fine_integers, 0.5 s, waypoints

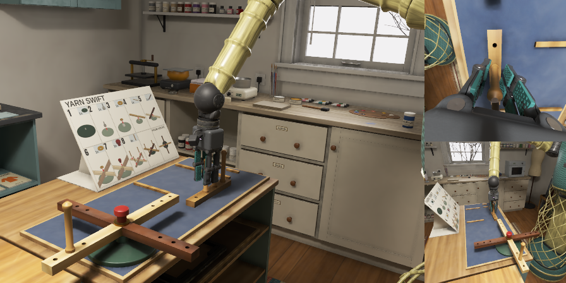R 686 -236 81, 0 0 -100, 83 -55 0, 29. Base. Camera 376 868 525, 25 -93 -28, -96 -27 4
68564,-23647,8062,27695,14831,-16,2878,0,0,0

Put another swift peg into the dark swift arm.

68517,-23650,8043,27624,14948,3,0,0,0,-1
